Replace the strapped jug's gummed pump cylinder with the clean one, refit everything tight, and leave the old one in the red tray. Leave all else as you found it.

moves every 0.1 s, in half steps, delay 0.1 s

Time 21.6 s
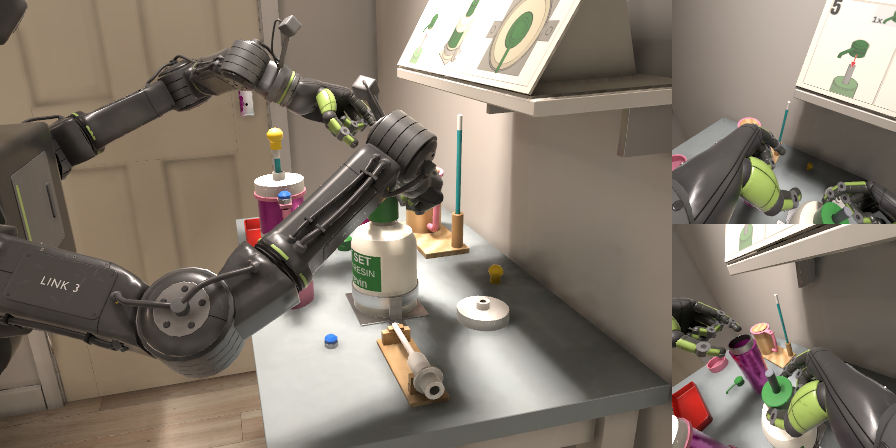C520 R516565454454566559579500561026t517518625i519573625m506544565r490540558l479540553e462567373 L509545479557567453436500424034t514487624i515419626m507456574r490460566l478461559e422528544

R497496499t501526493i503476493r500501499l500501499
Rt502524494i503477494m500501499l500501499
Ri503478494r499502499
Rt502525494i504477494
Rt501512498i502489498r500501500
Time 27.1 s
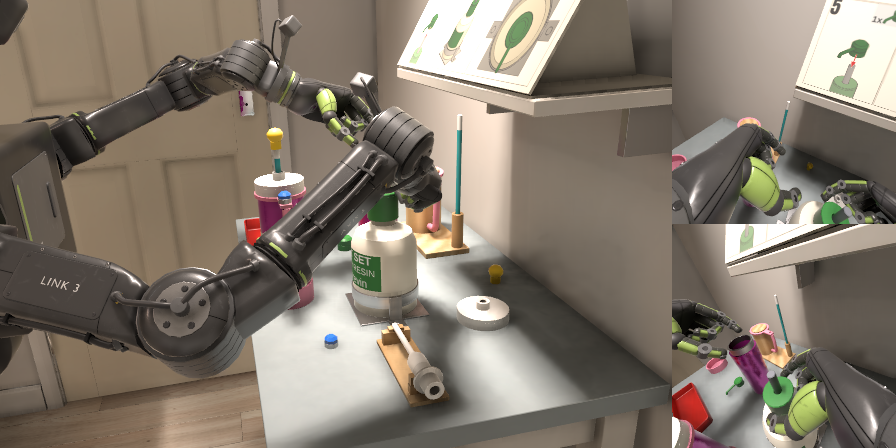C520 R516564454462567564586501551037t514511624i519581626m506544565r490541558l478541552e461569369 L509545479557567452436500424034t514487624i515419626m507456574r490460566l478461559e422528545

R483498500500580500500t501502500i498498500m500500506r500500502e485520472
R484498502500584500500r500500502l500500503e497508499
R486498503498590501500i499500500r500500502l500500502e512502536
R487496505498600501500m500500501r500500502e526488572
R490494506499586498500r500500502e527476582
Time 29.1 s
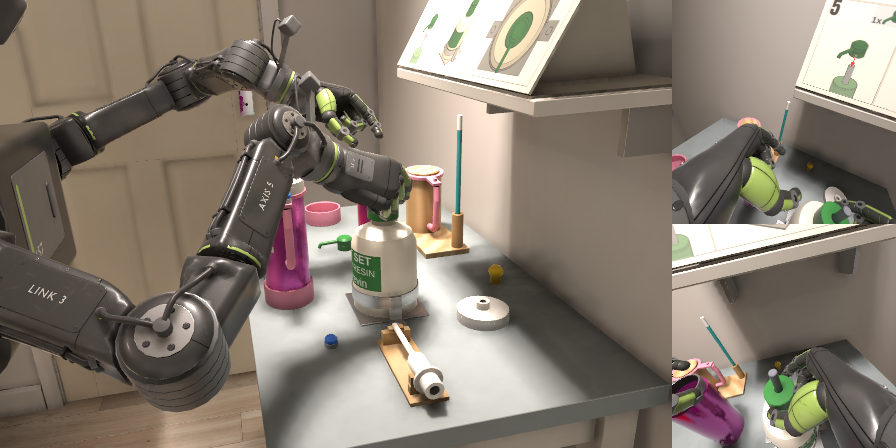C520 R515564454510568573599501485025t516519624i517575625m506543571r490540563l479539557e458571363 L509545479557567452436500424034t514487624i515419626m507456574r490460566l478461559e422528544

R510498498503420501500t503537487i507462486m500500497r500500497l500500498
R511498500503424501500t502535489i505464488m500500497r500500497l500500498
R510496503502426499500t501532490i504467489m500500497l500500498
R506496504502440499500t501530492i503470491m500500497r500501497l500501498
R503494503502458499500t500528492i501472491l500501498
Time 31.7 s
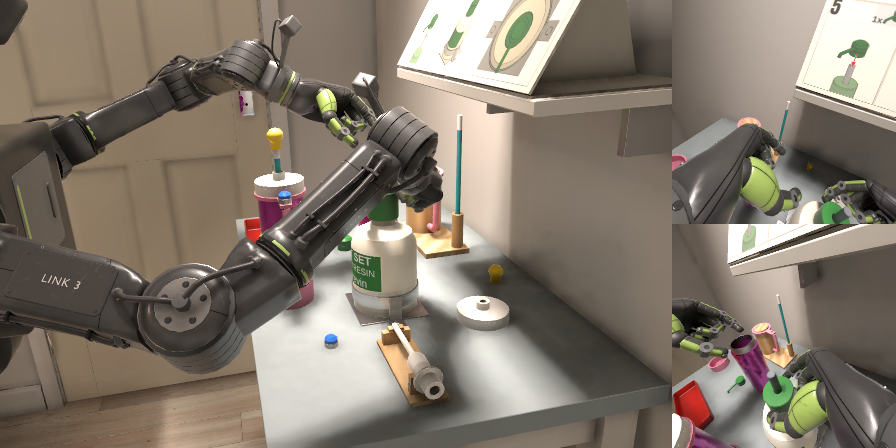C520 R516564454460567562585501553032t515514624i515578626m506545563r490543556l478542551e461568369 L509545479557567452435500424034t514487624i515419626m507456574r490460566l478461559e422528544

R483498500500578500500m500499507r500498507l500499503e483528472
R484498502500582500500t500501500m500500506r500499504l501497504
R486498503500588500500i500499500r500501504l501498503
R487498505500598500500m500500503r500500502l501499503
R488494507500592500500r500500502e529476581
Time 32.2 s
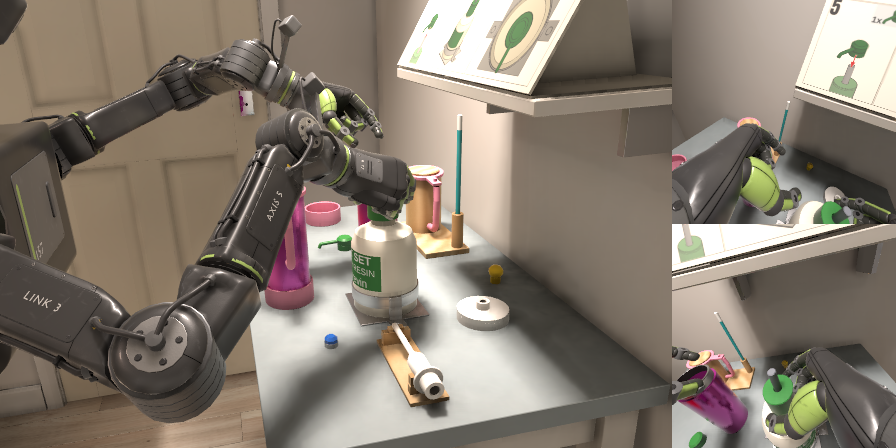C520 R514564454513567573598500481036t515512624i515582626m506543573r490541563l479538557e458572363 L509545479557567452436500424034t514487624i515419626m507456574r490460566l478461559e422528544

R490494506499564498500m500500501
R494496502497534499500r500499501l500500501
R497498499498514501500
Rr500499501
hold
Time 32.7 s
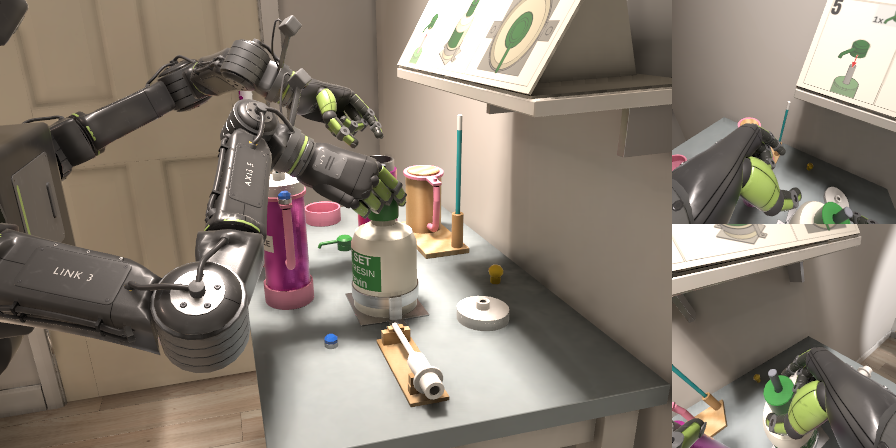C520 R514563454547567558577500437035t515512624i515581626m506543574r490540565l478538559e462569377 L509545479557567452436500424034t514487624i515419626m507456574r490460566l478461559e422528544

hold
R500498500500498500500t500510500i500489500
R500498500500494500500t501505500i501495500
R499498498500486500500t501518497i502483497m500500497r500501498l501501499
R501498497501472502500t502529492i504471491r500500497l501501497
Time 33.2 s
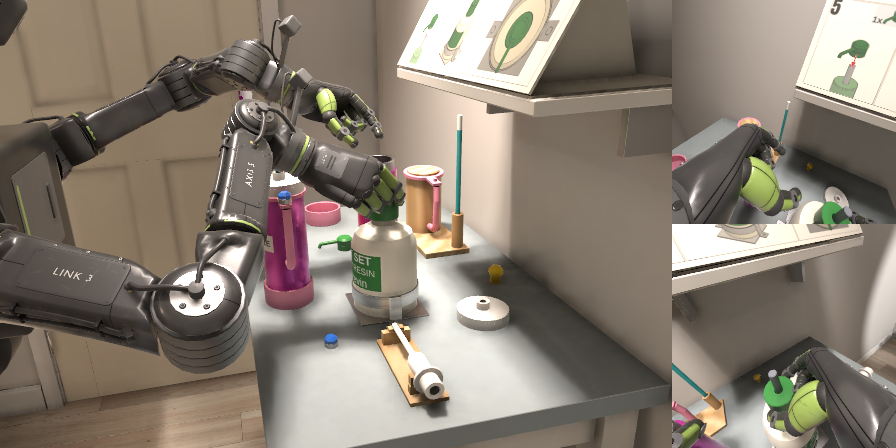C520 R514563454545567559579500439028t515517625i515576626m506543574r490540566l478538559e462569376 L509545479557567452436500424034t514487624i515419626m507456574r490460566l478461559e422528544

R505500496499440503500t503537487i505463486m500500497r500500497
R509500495501410502500t503536488m500500497r500500497l501500497e474508416
R511500496502404499500t504538487i505461485m500500497r500500497e478500431
R511496500504412499500i502461485m500500497l500500498
R510496503502420499500m500500497r500500497l500500498
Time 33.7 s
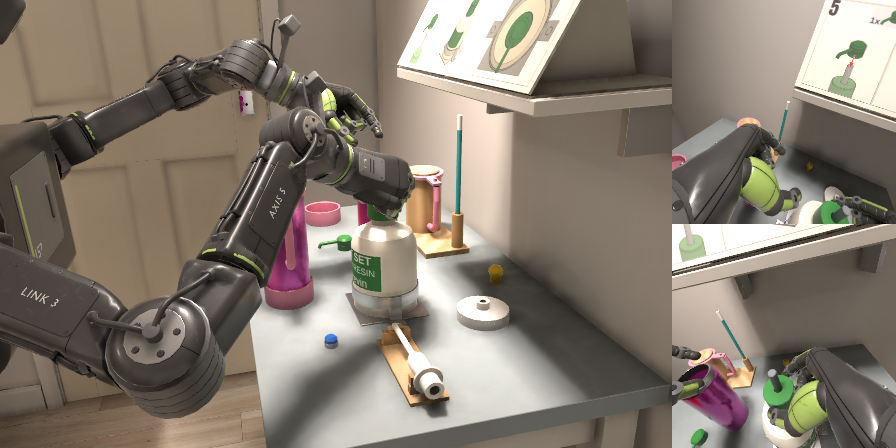C520 R515564454500568574600501500025t516519624i515575625m506543569r490540561l479539555e458570361 L509545479557567453436501424034t514487624i515419626m507456574r490460566l478461559e422528544

R509498501502422499500t503537487i506464487m500500497l500500498
R510498503502424499500t503534490i506468490m500500497r500501497l500501498
R508496505502432499500t502529492i503472492m500500497
R503494507502448499500r500501498l500501499
R500494504502466499500m500501498r500501499l500501499
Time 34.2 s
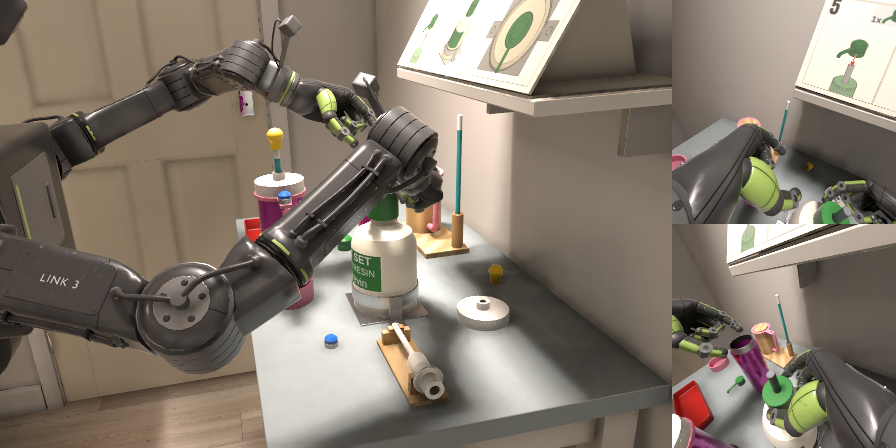C520 R516564454454567558579501562025t516518625i516574625m506544564r490541557l478540552e462566371 L509545479557567453436500424034t514487624i515419626m507456574r490460566l478461559e422528544

Rt501528493i503475493
Rt502526493i504477494m500501499r500501499l500501499
Rt502525494r499501499
Rt502526494i503476494
Rt502529492i503473492
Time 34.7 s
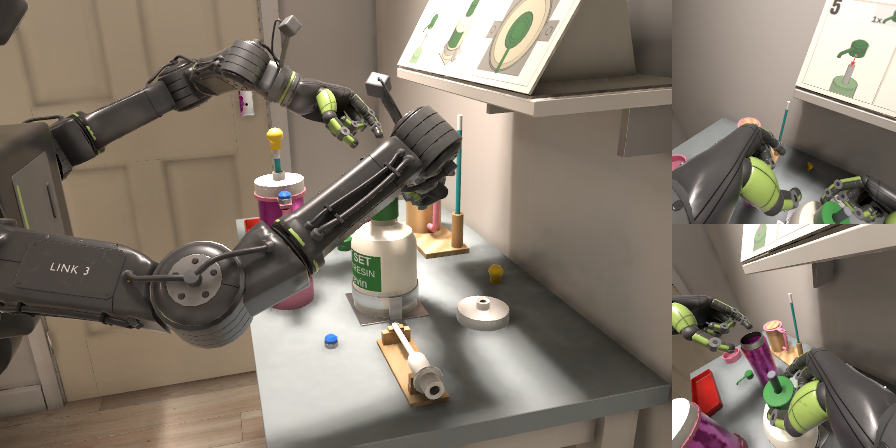C520 R516564455448566554572500569026t516518624i515574625m506545563r490542556l478542551e464563377 L509545479557567452436500424034t514487624i515419626m507456574r490460566l478461559e422528544

Rt502531491i503472491
R497494499r500501500
Ri504471491
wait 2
Rt502521495i502481495
R497494499500504500500t500505499i499495499
R497494497499514498500t500498500i499501500
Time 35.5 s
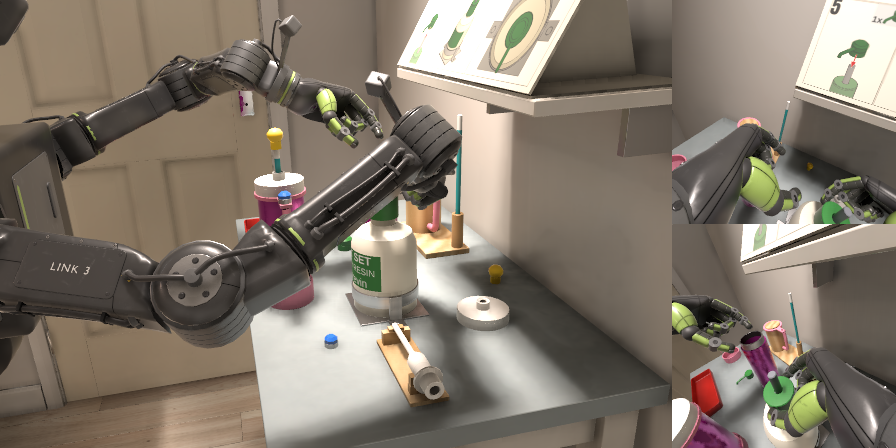C520 R516563455448567554572501569026t515518624i516574625m506545563r490543556l478542551e464563377 L509545479557567452436500424034t514487624i515419626m507456574r490460566l478461559e422528544

R494496496499526498500t500496500i500503500
R493498494500548500500t501493500i500506500m500500501r500499501l500500501
R491500493498566501500i500507500m500499505r500498503l500499504
R485502495498574501500t500497500i500504500m500498507r501497504l500499503e476526443
R483500500500580500500t500501500i500501500m500498508r500499506l501498505e484522470
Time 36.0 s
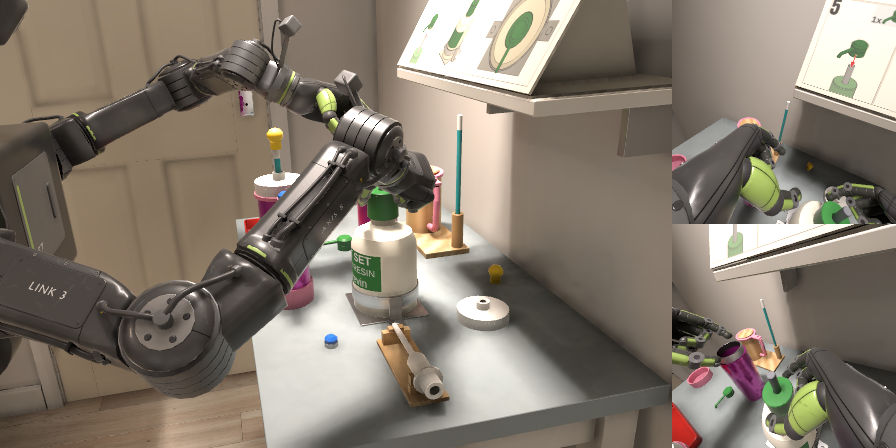C520 R515563454474568569594501535037t515511624i515582625m506544566r490542558l478541553e460568365 L509545479557567452435500424034t514487624i515419626m507456574r490460566l478461559e422528545

R486498503500582500500m500500506l500500503e496510495
R486498503500588500500i500499500m500501504r500500503l500500503e509504529
R485498506500598500500r500500502l500500502e523492564
R486496508500592500500r500500502e528474579
R491494505499564498500m500500501r500500502
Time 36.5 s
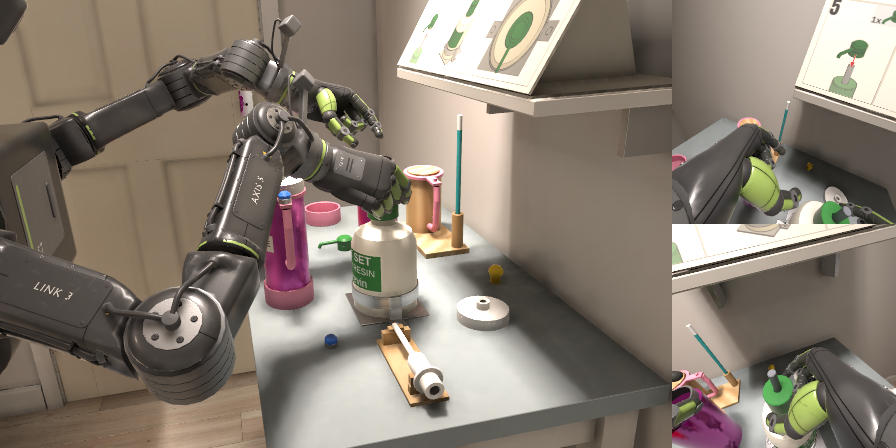C520 R514563454532567567590501456035t515512624i515581625m506544573r490541564l478540558e460571366 L509545479557567452436500424034t514487624i515419626m507456574r490460566l478461559e422528544

R496496501497536499500l501500501
hold
R497498499
Rl500499501
hold
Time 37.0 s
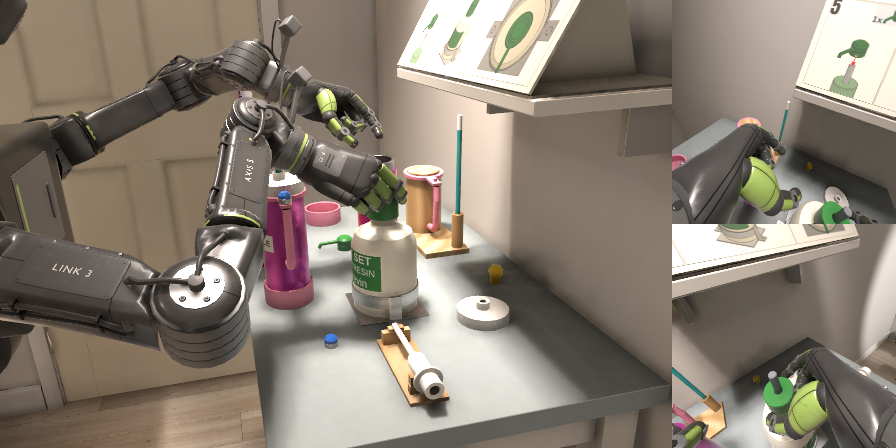C520 R514563454547567557577500437035t515512624i515581625m506544574r490541566l479540559e463567376 L509545479557567452436500424034t514487624i515419626m507456574r490460566l478461559e422528544

hold
hold
R500502500
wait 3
Rt500510500i500489500
R497498499500496500500t500505500i500495500
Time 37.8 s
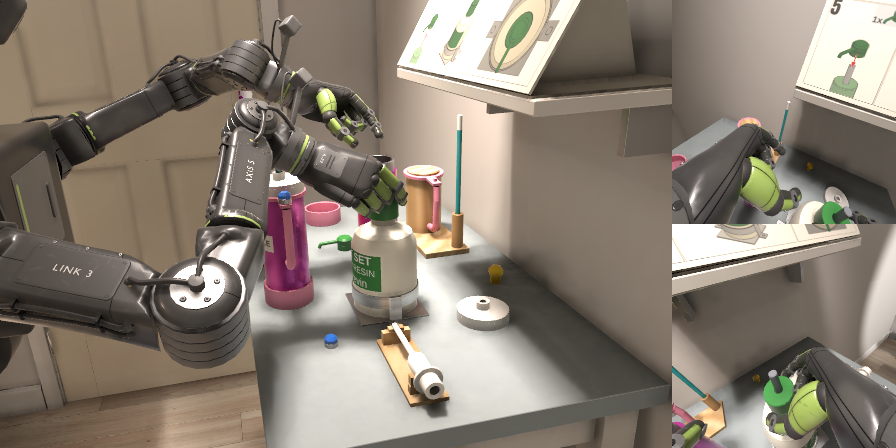C520 R514563454547567557577500437035t515512624i515581625m506544574r490541566l478539560e463567376 L509545479557567452436500424034t514487624i515419626m507456574r490460566l478461559e422528544

R499498498500486500500t501518497i502483497m500500498r500500498l501500498
R501498497501470502500t503530492i504471491m500500497r500500497
R507500495501438502500t503538487i505462486m500500497l501501497
R509500495501410502500m500500497r500500497
R509498496502406499500t504538487i504461486m500500497r500500497l501500497e478498433
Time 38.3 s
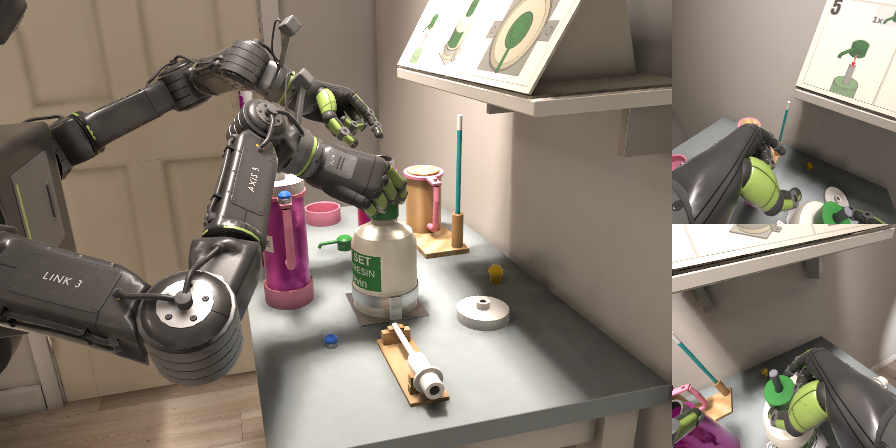C520 R514564454524568569594501466025t515520624i519575625m506544571r490540563l479539557e459570364 L509545479557567452435500424034t514487624i515419626m507456574r490460566l478461559e422528544

R511496500504414499500i500461485m500500497l500500498e490494469
R511496502504420499500m500500497r500500497l500500498
R511496502502422499500t504537487i504462486m500500497l500500498
R510494505502424499500t504536488i502464487m500500497r500501497l500501498
R507494508503432497500t503535489i500466488m500500497l500501498
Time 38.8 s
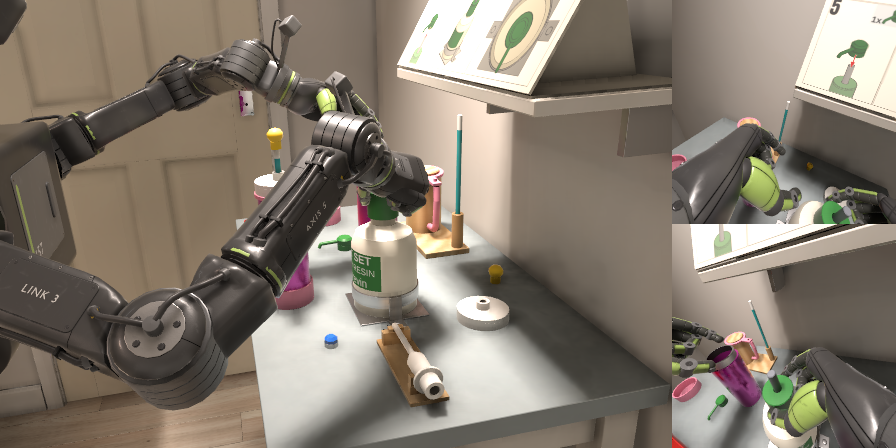C520 R515564454468567567591502541025t516519624i519575625m506544566r490540559l479540554e461567367 L509545479557567453436500424034t514487624i515419626m507456574r490460566l478461559e422528544

R503494507503448497500t503534489i501467489l500501498
R501496502501466497500t503533490i505471491m500501498r499501499
R500496500500484500500t503529492i505474493l500501499
Rt502526493i504477494m500501499r500501499
Rt502524494i503479495r500501499
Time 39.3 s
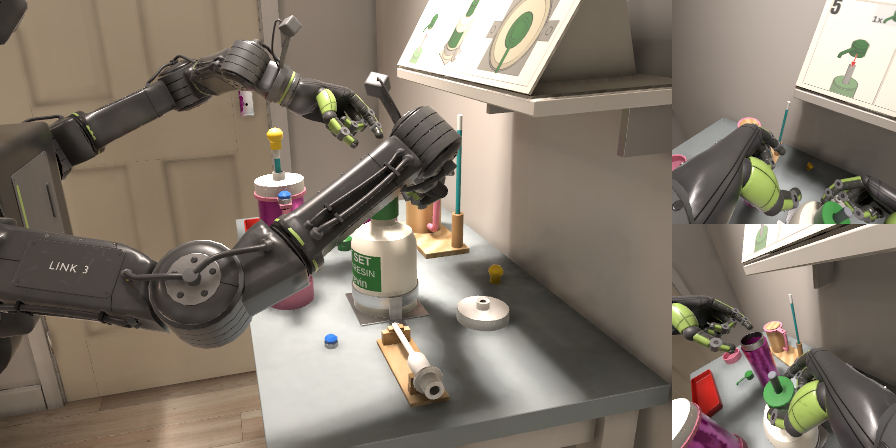C520 R516563455448566554572500570026t516518625i514574625m506545563r490542557l478541551e464563377 L509545479557567452436500424034t514487624i515419626m507456574r490460566l478461559e422528544

Rt502525494i503478495
Rt501516497i502485497
R497496499497502499500t501504500i501496500
R497496499499506498500t500499500i500501500r500499500
R497496497500516500500t501497500i500504500
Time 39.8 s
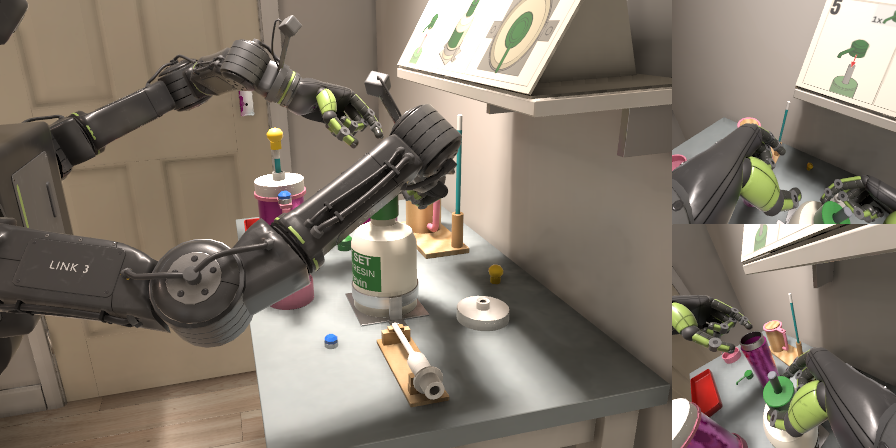C520 R516563455449567554573500569028t515517625i515575625m506545563r490543556l478542551e464563377 L509545479557567452436500424034t514487624i515419626m507456574r490460566l478461559e422528544

R494498496498532501500t501493500i500507500m500500501r500499501l500499501
R492500495498552501500i500508500m500499505r500500504l501498503
R488500496498568501500t500497500i500503500m500500506r500499503l501498505
R484500498500576500500t499500500m500500506r500499506l500500504e477524447
R485498499500578500500t499502500m500500506l500500503e485520473
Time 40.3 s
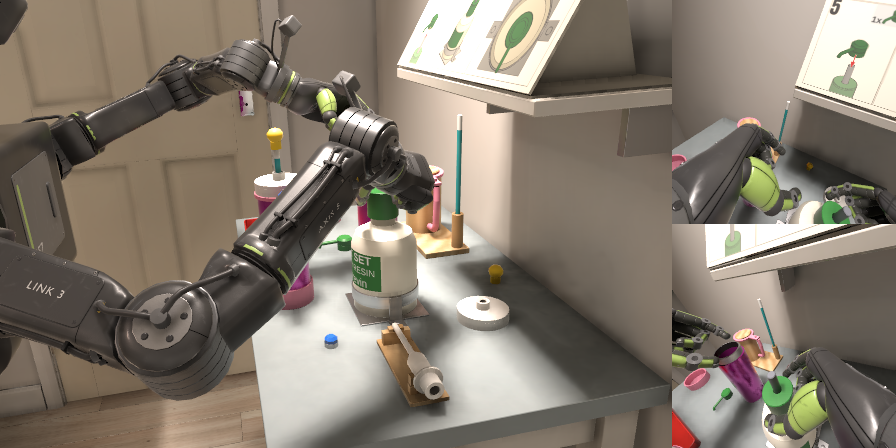C520 R515563454476568570595501532038t516510625i515583625m506544568r490541560l479540555e459568364 L509545479557567452435500424034t514487624i515419626m507456574r490460566l478461559e422528545

R485498501500580500500m500499505r500500504e498510501
R486498503500586500500r500500502l500500502
R487498505498598501500r500500502
R490494506499590498500m500500501r500500502l500500502e529472581
R491492505499560498500
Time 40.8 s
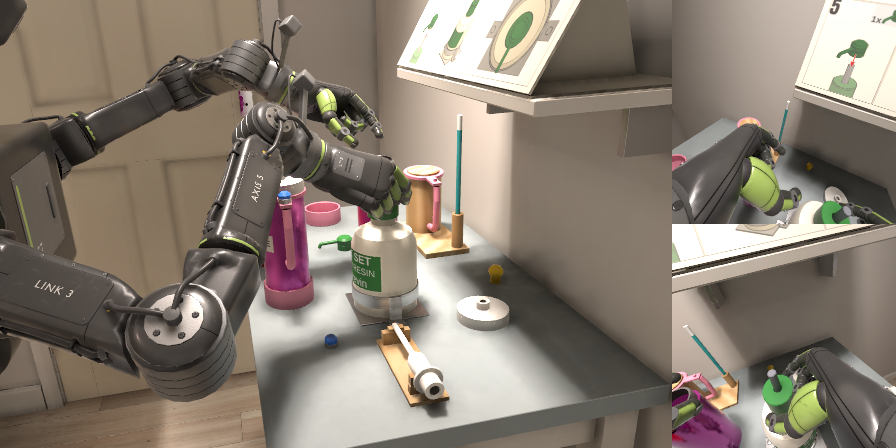C520 R514563454533567566589501455036t515512625i515582625m506544574r490540565l478540558e460570367 L509545479557567452436500424034t514487624i515419626m507456574r490460566l478461559e422528544

R494494502500532500500
R497500499498514501500l501499501
R499500498498504501500
R499498498
hold
